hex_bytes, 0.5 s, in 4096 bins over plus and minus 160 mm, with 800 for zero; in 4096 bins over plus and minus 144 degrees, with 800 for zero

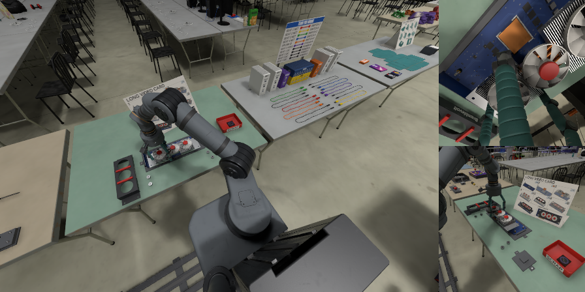R -331 725 469, 0 100 -2, 89 1 46, 107. Base. Camera 799, 0 81 59, 100 0 0

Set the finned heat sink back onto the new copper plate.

A7C7EC8B98008008004CE800800800
